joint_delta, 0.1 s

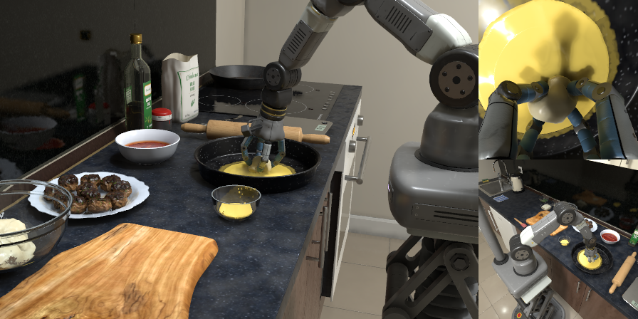R joints 25 50 97 1 19 44, 441 -195 26, 22 -10 -97, 33 -93 17, 34, tips 0 -24 123, 23 0 123, 0 23 123, -26 0 123. Torso joints 337. Camera 142 1112 510, 24 -91 -34, -96 -27 2

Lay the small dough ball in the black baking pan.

R500501499500500500485t500502499i498500499m500498499r503500499
